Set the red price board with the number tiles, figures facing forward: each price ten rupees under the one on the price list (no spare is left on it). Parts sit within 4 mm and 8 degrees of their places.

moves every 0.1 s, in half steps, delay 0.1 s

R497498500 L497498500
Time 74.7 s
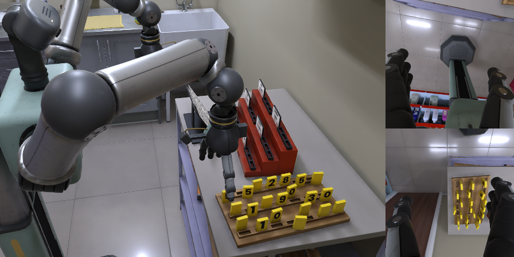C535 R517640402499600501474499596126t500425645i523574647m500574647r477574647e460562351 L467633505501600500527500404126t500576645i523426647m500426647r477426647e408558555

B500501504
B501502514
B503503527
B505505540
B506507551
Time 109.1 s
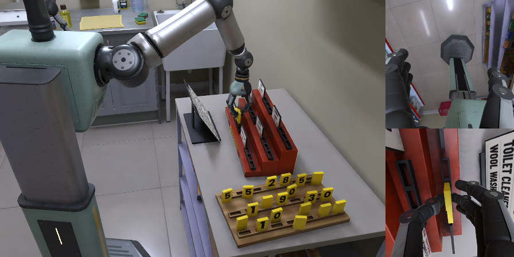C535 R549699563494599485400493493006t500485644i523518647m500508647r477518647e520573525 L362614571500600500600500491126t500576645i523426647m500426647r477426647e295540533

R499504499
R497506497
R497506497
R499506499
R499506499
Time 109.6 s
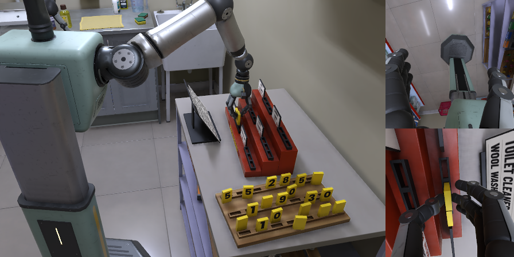C535 R549701563494599485400493493006t500485644i523518647m500508647r477518647e520574526 L362614571500600500600500491126t500576645i523426647m500426647r477426647e295540533

R499506499
R497506497
R497506497
hold
hold
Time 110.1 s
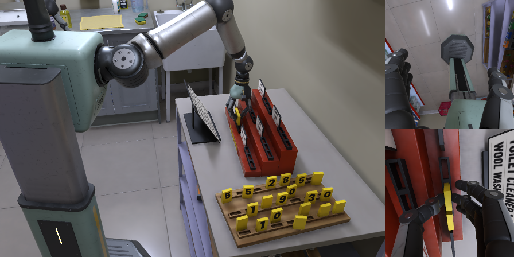C535 R549703563494599485400493493006t500485644i523518647m500508647r477518647e520576526 L362614571500600500600500491126t500576645i523426647m500426647r477426647e295540533

hold
Rt500494500m500508499
Rt500491500
Rt500489500m500508499
Rt500496500m500509500
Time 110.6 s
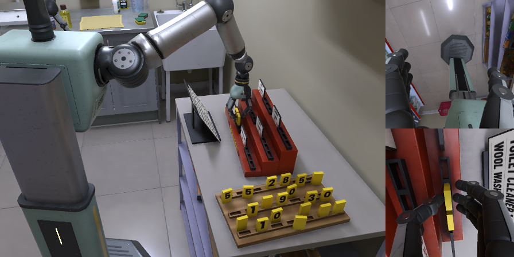C535 R549703563494599485400493493019t500478644i523518647m500515646r477518647e520576526 L362614571500600500600500491126t500576645i523426647m500426647r477426647e295540533

Rt500502501m500504501
Rt500506501
Rt500504501m500499501
Rt500502500
hold
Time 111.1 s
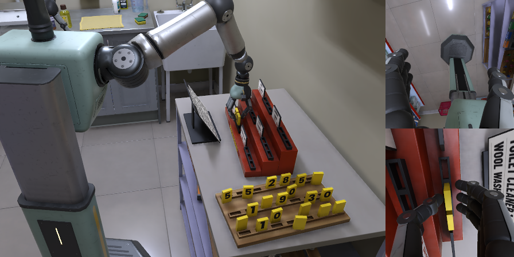C535 R549703563494599485400493493020t500481645i523518647m500518647r477518647e520576526 L362614571500600500600500491126t500576645i523426647m500426647r477426647e295540533

hold
R498478496
R497456492500496500500
R492436476503482500500
R490422455506468500500
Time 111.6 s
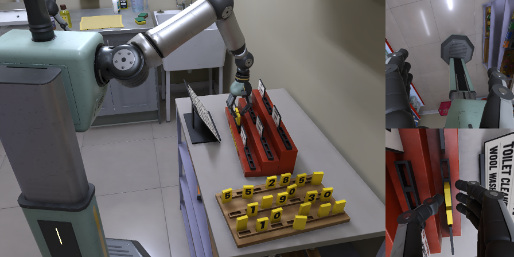C535 R549695561495599486401493487020t500481645i523518647m500518647r477518647e519569522 L362614572500600500600500491126t500576645i523426647m500426647r477426647e295540533

R486432430508458500500
R483454407507452501500e497442410
R481478395509450503500e498456411
R482492390507450504500e498468411
R482498390507450504500e497476412
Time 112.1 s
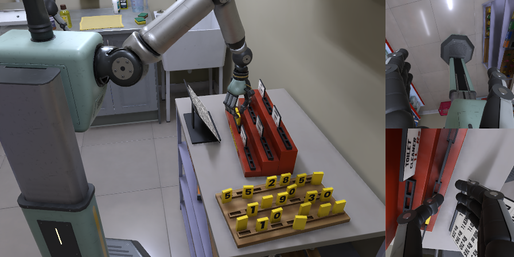C535 R545684536499600494417495445020t500481645i523518647m500518647r477518647e517553497 L362614571500600500600500491126t500576645i523426647m500426647r477426647e295540533

R481504392507450504500
R479504390506450505500
R479502390504450507500
R479504390504450507500
R481506392506450508500
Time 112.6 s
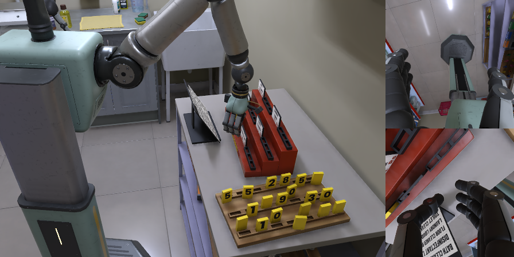C535 R539686507495600499451497413020t500481645i523518647m500518647r477518647e513547481 L362614571500600500600500491126t500576645i523426647m500426647r477426647e295540533

R482508390506448508500
R482510390503448508500
R481510392502450510500
R481510392502450510500e504504504
R479514390502448510500e513512518
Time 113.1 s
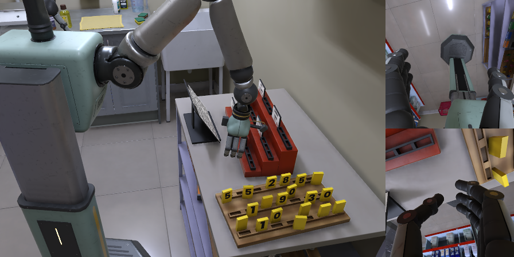C535 R534689477487599499498499400020t500481645i523518647m500518647r477518647e511546477 L362614571500600500600500491126t500576645i523426647m500426647r477426647e295540533

R481516395500450508500
R484518400500452508500
R485520407497456509500
R488522434497472506500
R492522462499488501500
